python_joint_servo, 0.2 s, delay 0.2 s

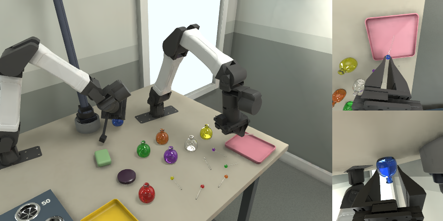R joints 77 17 117 16 43 -51, 48 113 32, -64 49 -59, -61 -79 0, 48. L joints -10 23 90 64 98 -105, 440 436 74, 4 15 -99, 100 -8 3, 11. Camera 966 -212 637, -73 45 -51, 53 85 0
right.servo_j([1.352, 0.300, 2.034, 0.282, 0.747, -0.896])
right.gripper.move(0.048)
left.servo_j([-0.178, 0.397, 1.569, 1.109, 1.714, -1.831])
left.gripper.move(0.011)

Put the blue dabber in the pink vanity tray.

right.gripper.move(0.046)
left.servo_j([-0.210, 0.474, 1.576, 1.027, 1.732, -1.944])
left.gripper.move(0.007)
